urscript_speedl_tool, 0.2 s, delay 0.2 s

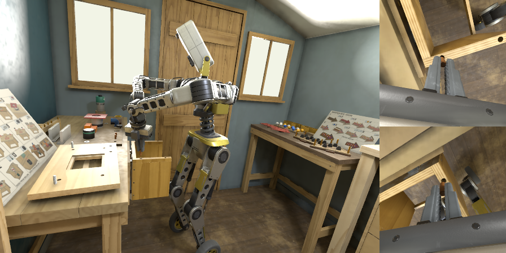R -282 329 1048, -1 100 0, -6 0 100, 8. L -199 336 813, 5 97 25, 98 0 -20, 8. Base. Camera 1251, 2 25 97, 100 -10 0

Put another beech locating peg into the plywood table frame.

speedl(in_tool([0.000, 0.000, 0.000, 0.00, 0.00, 0.00]), a=5) # right
rq_move(255) # right
speedl(in_tool([0.000, 0.000, 0.000, 0.00, 0.00, 0.00]), a=5) # left
rq_move(255) # left
set_base([0.000, 0.000, 0.00])
